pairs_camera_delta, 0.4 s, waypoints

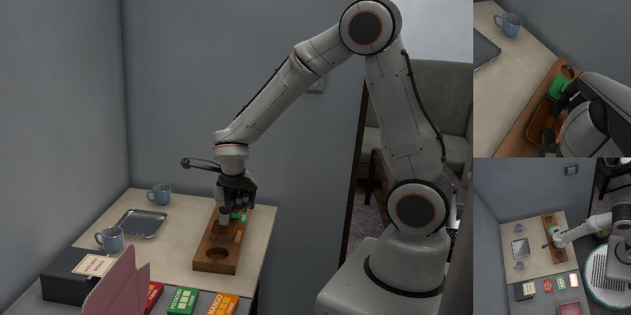R -30 191 1296, -5 97 23, 12 -23 97, 15, tips 24 40 155, 25 88 157, 9 64 88, -14 61 80, -31 59 72. Base. Camera 708, 4 -93 -37

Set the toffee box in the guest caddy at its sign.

position x=+1 y=+4 z=+1 rotation rx=+0.0 ry=+0.0 rz=-0.1 grip=-15 thumb thumb_x=+1 thumb_y=+4 thumb_z=-1 index index_x=+1 index_y=-4 index_z=-1 middle middle_x=+0 middle_y=-1 middle_z=+1 ring ring_x=+0 ring_y=+0 ring_z=+0 little little_x=+1 little_y=+0 little_z=+0 | base forward=+0 left=+0 turn_left=+0.0
